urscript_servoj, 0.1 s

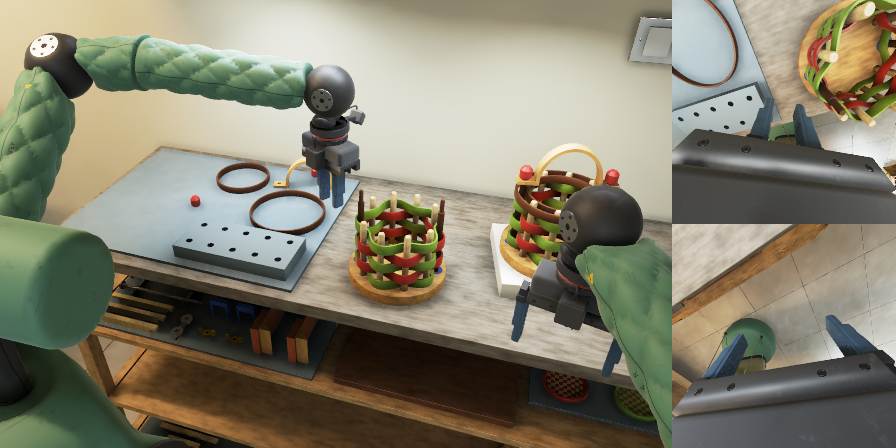R joints 116 83 -87 123 -71 112 -136, 524 -486 138, 0 0 -100, 0 -100 0, 110. L joints 125 26 -103 104 121 -86 55, 667 -22 159, 0 0 -100, -31 -95 0, 28. Torso joints 353. Camera -93 -517 718, 69 44 -57, 53 -85 -1
servoj([2.0313, 1.4450, -1.5194, 2.1417, -1.2355, 1.9583, -2.3772]) # right
rq_move(0) # right
servoj([2.1827, 0.4620, -1.7944, 1.8207, 2.1059, -1.5030, 0.9636]) # left
rq_move(189) # left
set_torso([0.353])

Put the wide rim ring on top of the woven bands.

servoj([2.0308, 1.4458, -1.5198, 2.1427, -1.2364, 1.9576, -2.3777]) # right
servoj([2.1648, 0.5070, -1.8503, 1.8078, 2.0712, -1.4819, 1.0174]) # left
set_torso([0.354])
